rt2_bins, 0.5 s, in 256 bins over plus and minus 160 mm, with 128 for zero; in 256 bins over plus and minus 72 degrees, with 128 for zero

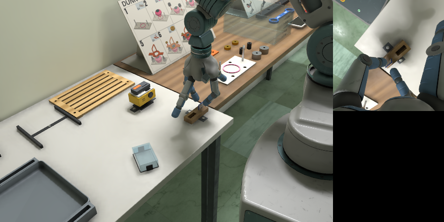R 430 -207 53, 0 -1 -100, 98 -18 0, 17, tips 0 -18 157, 124 0 138, 0 18 157, -124 0 138. Base. Camera 41 560 648, 45 -66 -60, -85 -53 -6

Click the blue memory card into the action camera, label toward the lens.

0 128 128 117 128 128 128 255 128 132 126 126 128 130 128 122 125 131 128 130 128 128 128
